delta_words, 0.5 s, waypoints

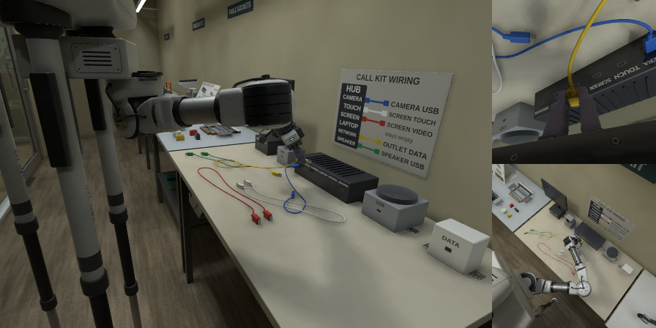R 201 312 915, 53 85 7, -7 -4 100, 14. Base. Camera 425, 1 34 94, 100 -2 0

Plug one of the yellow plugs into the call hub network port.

R right 48 down 50 near 59 tipnear 1 ccw 17 tipright 4 close 13 B500500500
